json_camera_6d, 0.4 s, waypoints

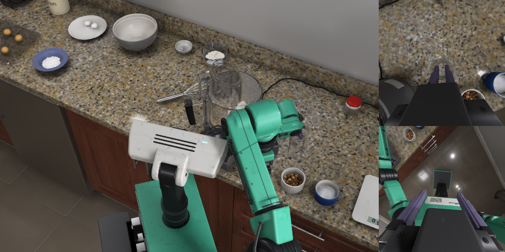R 168 129 1258, 4 66 75, 24 73 -65, 80. L 419 33 1933, 37 37 85, 65 55 -52, 14. Camera 1611, -4 -66 -75
{"right": {"position": [0.168, 0.129, 1.258], "rotation": [0.970, -0.204, 0.129, 0.239, 0.725, -0.646], "gripper": 0.080}, "left": {"position": [0.419, 0.033, 1.933], "rotation": [0.661, -0.750, 0.035, 0.653, 0.551, -0.519], "gripper": 0.014}}

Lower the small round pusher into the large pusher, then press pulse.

{"right": {"position": [0.167, 0.130, 1.258], "rotation": [0.970, -0.205, 0.128, 0.239, 0.726, -0.645], "gripper": 0.080}, "left": {"position": [0.421, 0.037, 1.939], "rotation": [0.660, -0.751, 0.029, 0.654, 0.555, -0.515], "gripper": 0.034}}
